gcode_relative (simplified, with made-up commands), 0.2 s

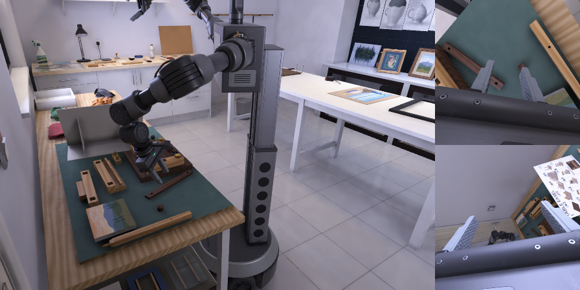R 550 -283 722, 60 62 -50, -1 -63 -78, 110. L 388 445 168, -37 -17 -91, 39 86 -32, 46. Base. Camera 296 1377 736, -11 -89 -43, -99 12 1

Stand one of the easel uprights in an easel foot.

T2 G91 G1 X0.6 Y30.5 Z-25.5 A5.6 B4.1 C13.7 S45.9
